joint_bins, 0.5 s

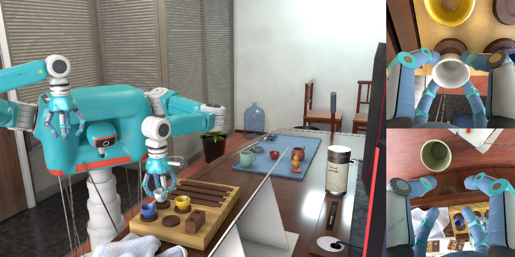R joints 106 56 -55 122 122 -101 20, 310 -137 280, -1 0 -100, 24 97 0, 51, tips 0 -32 123, 32 0 123, 0 32 123, -32 0 123. L joints 82 38 -64 93 -95 96 65, 482 107 86, 0 1 -100, 100 -9 0, 40, tips 0 27 122, 26 0 122, 0 -27 122, -27 0 122. Torso joints 328. Base. Camera 1416 -214 564, -87 41 -26, 44 90 -3

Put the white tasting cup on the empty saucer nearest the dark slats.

128 128 128 128 128 128 128 103 128 128 128 128 128 128 128 128 128 128 128 128 126 128 126 127 126 126 127 51 128 128 128 128 128 128 127 128 128 128 128 128 128 128 128 128
